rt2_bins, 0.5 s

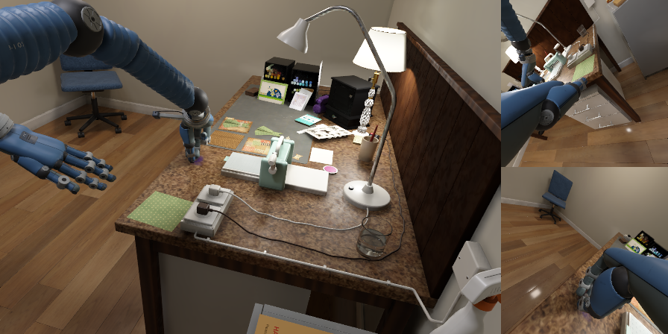R 941 -362 788, 5 1 -100, 96 28 5, 3, tips 27 60 198, 42 88 200, 11 90 200, -18 65 97. L 582 -55 779, 18 6 -98, -39 92 -2, 43, tips 92 -165 118, 46 -224 160, 8 -245 162, -30 -231 155. Camera -139 -806 1428, 85 17 -51, 24 -97 8

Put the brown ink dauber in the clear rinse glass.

0 129 128 154 128 128 128 255 128 128 128 128 128 128 128 128 128 128 129 126 128 128 128 128 128 128 183 128 128 128 128 128 128 128 128 128 128 128 128
